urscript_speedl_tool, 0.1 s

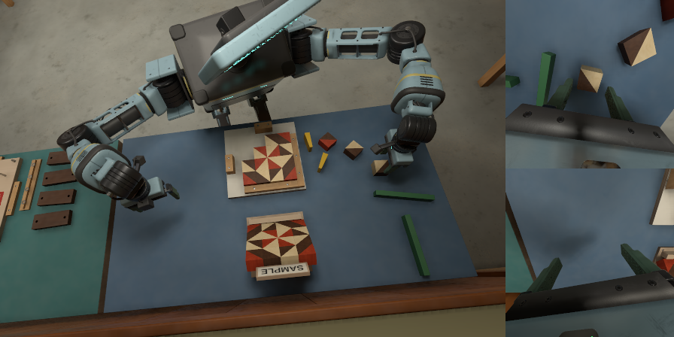R -366 766 220, 0 100 1, 95 0 32, 110. L 379 858 370, -2 100 -1, 0 1 100, 61. Base. Camera 937, -8 92 39, 100 9 0

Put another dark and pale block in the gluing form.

speedl(in_tool([0.000, 0.000, 0.000, 0.00, 0.00, 0.00]), a=5) # right
rq_move(0) # right
speedl(in_tool([-0.007, -0.002, 0.021, 0.00, 0.00, 0.00]), a=5) # left
rq_move(114) # left
set_base([0.000, 0.000, 0.00])
